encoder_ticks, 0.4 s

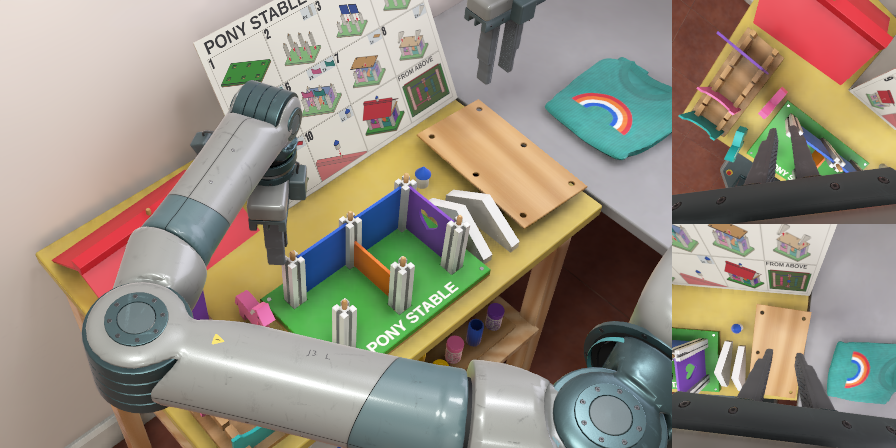R joints 90 52 -83 103 -89 96 -121, 598 -313 913, 0 0 -100, -13 -99 0, 37. L joints 94 38 -93 106 93 -88 -70, 590 176 891, 0 0 -100, 67 -74 0, 21. Torso joints 618. Base. Camera -26 666 1908, 45 -44 -78, -70 -71 0
3070,2635,1101,3225,1038,3145,675,37,3120,2478,991,3251,3105,1041,1254,21,618,0,0,2048

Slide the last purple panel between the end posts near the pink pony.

3070,2635,1101,3225,1037,3146,675,37,3114,2544,993,3168,3099,1033,1339,21,618,0,0,2048
